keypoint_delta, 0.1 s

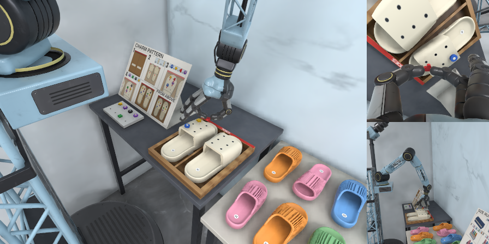R 103 507 693, -21 97 -9, -98 -22 -3, 11, tips 0 -19 158, 30 103 173, 0 15 160, -30 99 173. Camera 1399, 1 61 80, 100 -1 0

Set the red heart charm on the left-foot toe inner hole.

R499501500493497500514502500t500503499i500500500m500495498r500501500
